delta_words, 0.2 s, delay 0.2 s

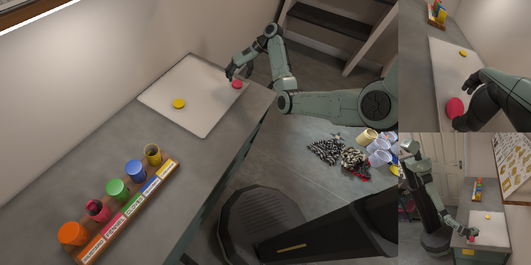R 240 756 868, 0 100 0, -99 0 -17, 71, tips 19 11 149, 31 101 150, 8 101 150, -14 49 80. Base. Camera 822, 3 83 56, 100 -4 0

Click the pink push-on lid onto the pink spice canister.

R right 2 down 33 away 1 open 1t500500500i500500500m500500500r500500499 B500500500
